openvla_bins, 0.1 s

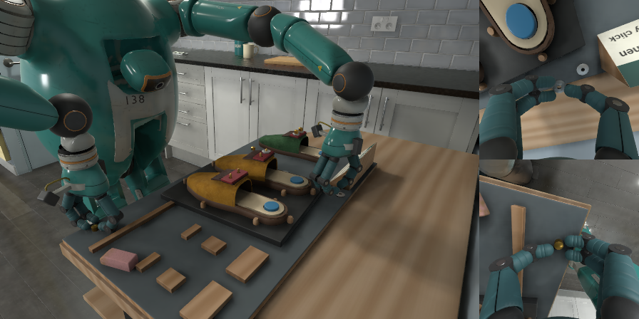R -282 137 603, -1 89 46, -93 -18 32, 15, tips 0 -16 129, 12 16 131, -12 15 131. L 208 68 662, -1 91 42, 87 -20 45, 11, tips 0 16 129, 12 -13 131, -12 -11 130. Base. Camera 1192, 0 -90 -43

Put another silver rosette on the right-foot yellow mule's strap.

128 128 128 128 128 128 31 128 128 128 128 128 128 128 128 128 119 117 127 128 140 133 0 128 128 128 128 128 128 128 128 128 128 128 128
